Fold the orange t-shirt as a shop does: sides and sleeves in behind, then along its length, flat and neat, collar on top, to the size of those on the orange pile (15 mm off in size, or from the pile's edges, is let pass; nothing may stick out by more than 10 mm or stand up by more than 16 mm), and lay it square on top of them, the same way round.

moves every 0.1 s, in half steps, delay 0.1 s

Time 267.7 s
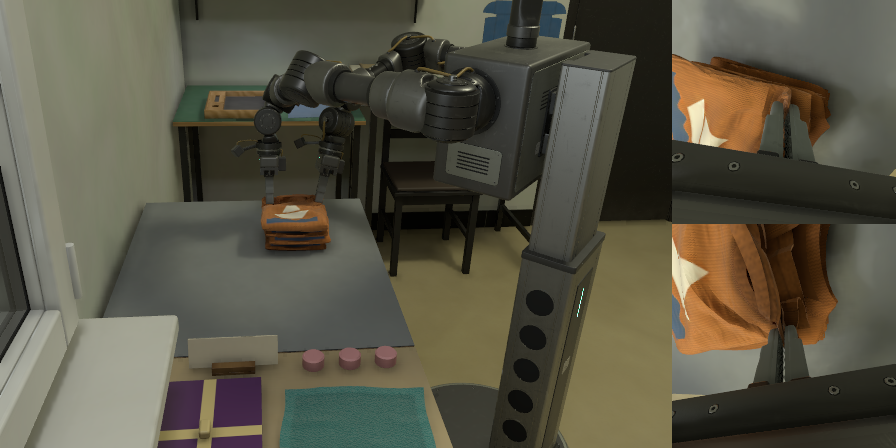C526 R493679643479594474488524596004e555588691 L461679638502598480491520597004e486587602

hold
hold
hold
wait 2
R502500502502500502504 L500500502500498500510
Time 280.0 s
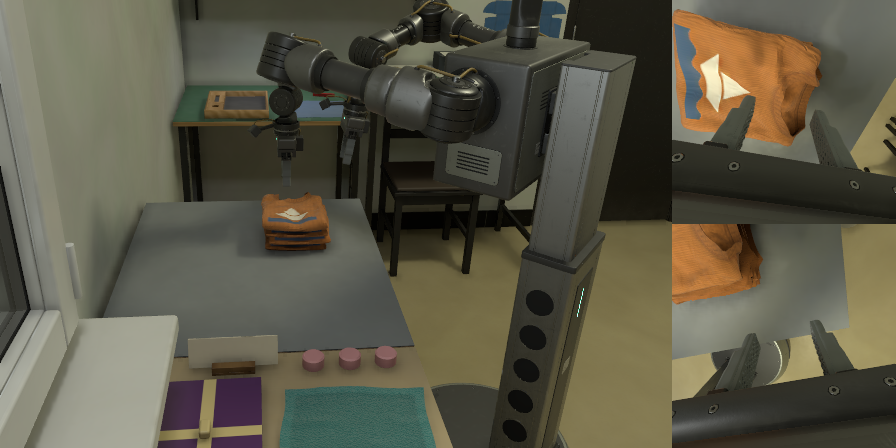C526 R511657667484598493490506599055e569566705 L470662639500600498490502600064e473570582

L477476464504500501500
L483484469
L487490478
L494496489
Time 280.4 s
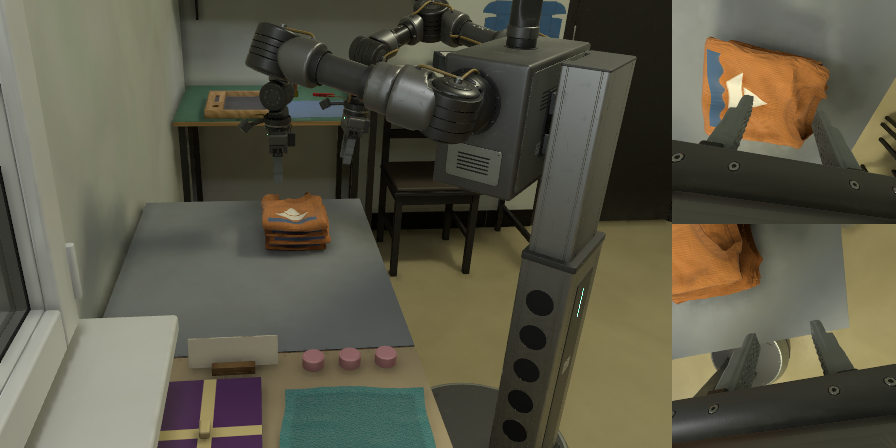C526 R511657667484598493490506599055e569566705 L466658632500600500490500600064e469566575

L498498498500500500503
L502500500
hold
hold
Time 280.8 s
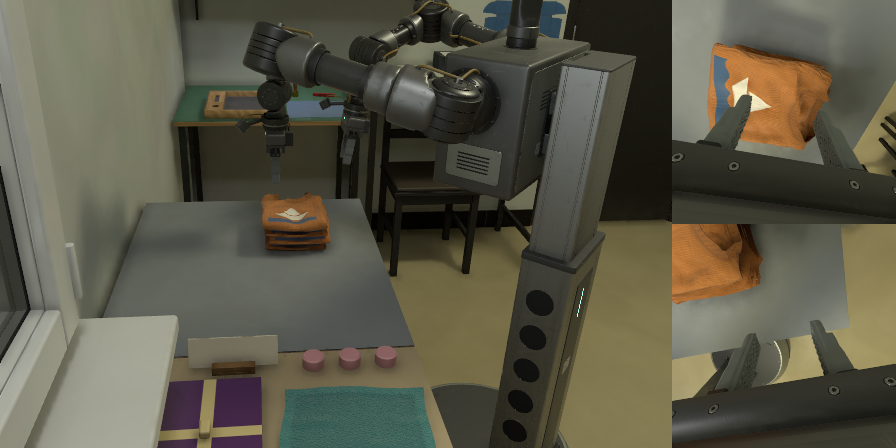C526 R511657667484598492490506599055e569566705 L466657632499600500490500600067e469566574

hold
R500498500502500500505 L498498486
R500498502502500500515 L497494469502500500508
L496490451
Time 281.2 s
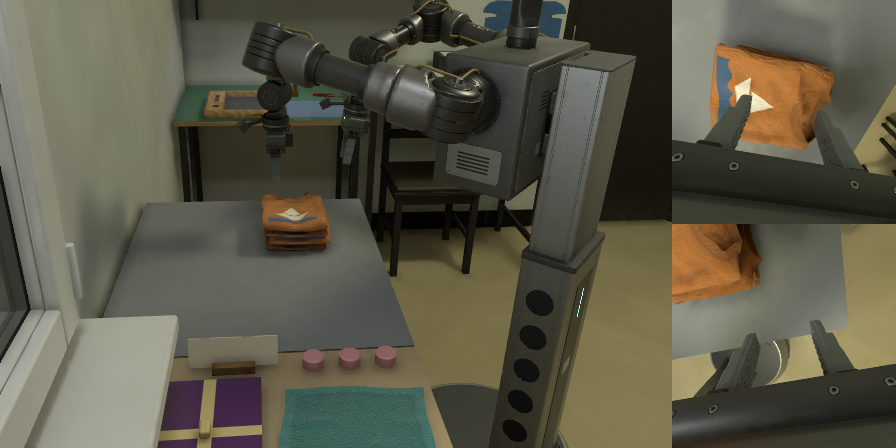C526 R511657667483598493490505599057e568566705 L465657629499600500490500600067e467566571

R500498500500498500523 L496490437504500499515
R502498500 L496488424
R502496502500500500509 L495488416504498499507
R502496502 L499490415504500499500
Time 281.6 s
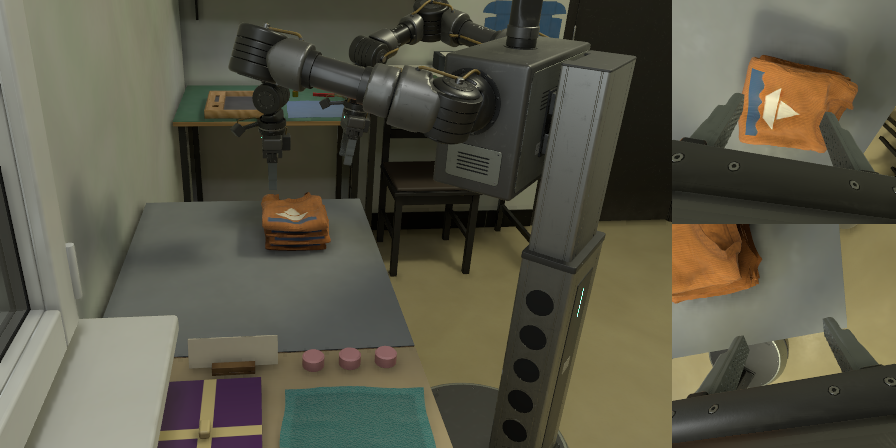C526 R511657668484598493489505599089e569566705 L464654614500600503490497599089e462564554

R501496504500500500507 L502492413506500501507
L502492413506500501500
R504498503500500500507 L502494411506500501506e498496400
R504496503 L504496413504500499500
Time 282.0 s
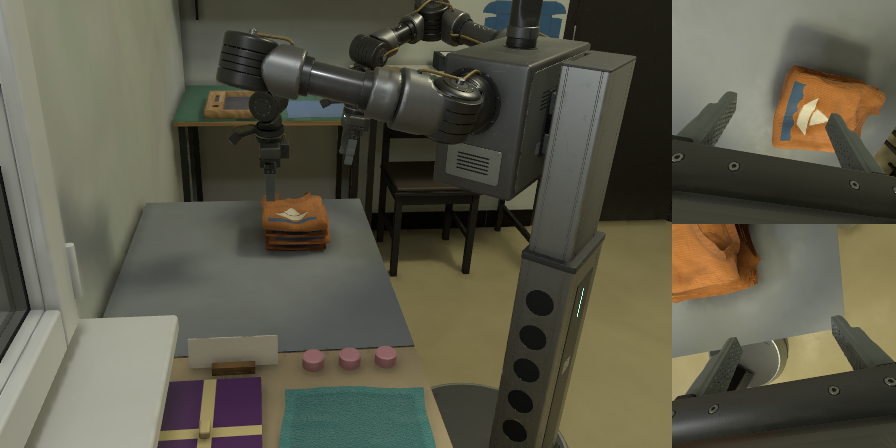C526 R511656668484598493489505599102e569565705 L465653598499600508490492599102e460565538

R503496505500500500505 L505496416506500499506
L506498422506500501500
R502498502 L507498430506500501500
L505498444
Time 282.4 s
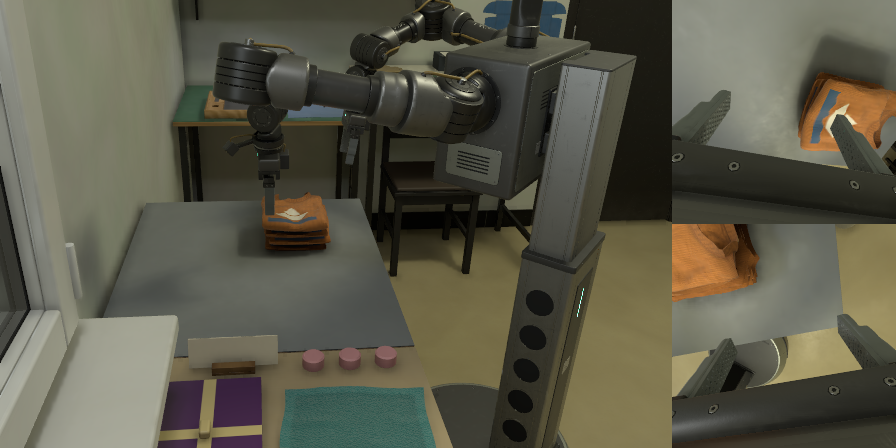C526 R512656669484598493489505599108e570565706 L466652581499599512490488599108e462565517

R502498502 L502498462504500501500
L501500480
hold
hold
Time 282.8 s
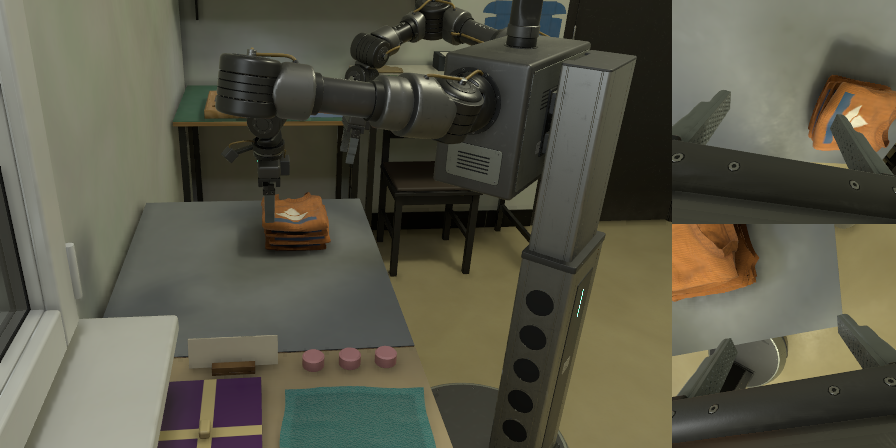C526 R512655669484598493489505599108e570565706 L466652573498599515490485598108e465568505

hold
hold
L500502512498500500497
L498504528498500500486
